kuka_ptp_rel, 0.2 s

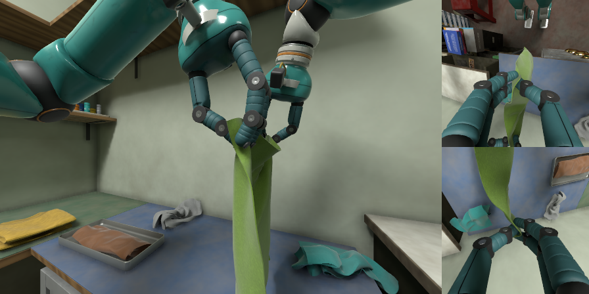R joints 108 27 -68 67 96 -80 -23, 538 92 1128, 21 30 -93, 0 95 31, 0, tips 0 -3 145, 12 5 147, -12 2 146. L joints 82 56 -35 118 107 -100 -6, 353 94 1131, 1 -31 -95, 0 95 -31, 0, tips 0 5 145, 12 -3 147, -12 -3 147. Torso joints 486. Base. Head 26 0. Camera 189 39 1117, 90 43 0, 43 -90 0

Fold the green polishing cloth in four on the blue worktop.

R: PTP_REL {A1 0.01, A2 -0.14, A3 0.01, A4 -0.40, A5 0.00, A6 -0.02, A7 -0.27}
